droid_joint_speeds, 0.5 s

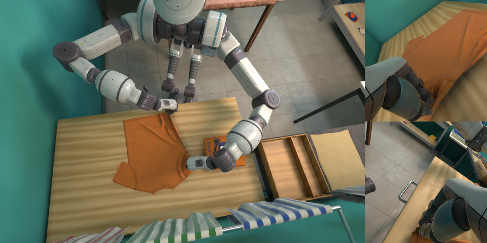R joints -46 141 78 121 116 -52 -43, 530 34 824, 0 -1 -100, -40 91 0, 0, tips 21 48 154, 30 64 155, 7 61 154. L joints 108 52 -63 88 99 -71 -37, 822 261 838, -1 0 -100, -40 92 1, 0, tips 20 -49 154, 30 -64 155, 4 -59 154. Torso joints 268. Base. Camera 928 191 1814, -33 -5 -94, -24 97 3

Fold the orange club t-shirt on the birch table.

[0.00, 0.00, 0.00, 0.00, 0.00, 0.00, 0.00, 1.00, 0.000, 0.000, 0.000, 0.000, 0.000, 0.000, 0.000, 0.000, 0.000, -0.01, 0.03, 0.00, 0.14, -0.03, 0.02, 0.11, 1.00, 0.000, 0.000, 0.000, 0.000, 0.000, 0.000, 0.000, 0.000, 0.000, 0.000, 0.000, 0.000, 0.000]
